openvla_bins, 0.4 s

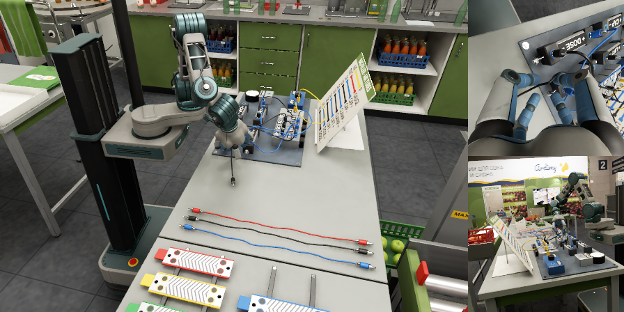R 7 -37 1197, 14 39 91, 96 -26 -4, 36, tips 0 -28 157, 30 0 158, 0 27 158, -30 0 158. Base. Camera 1584, -1 -81 -59

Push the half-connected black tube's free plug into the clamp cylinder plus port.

128 128 128 128 128 128 74 128 127 128 127 128 128 128 129 128 129 128 127 128 128 128
